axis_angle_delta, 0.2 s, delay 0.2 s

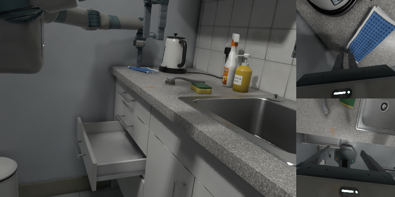R 518 69 1142, 0 0 -100, 0 -100 0, 128. L 695 681 933, 2 14 -99, -43 -89 -14, 17. Camera 137 -838 1168, 38 89 -27, 93 -37 9

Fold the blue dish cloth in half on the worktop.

right position: 0.0 0.0 0.0; rotation: 0.67 -0.67 0.31 0.1
left position: -0.1 0.1 0.8; rotation: -0.14 -0.10 0.99 2.3; gripper: 2.8
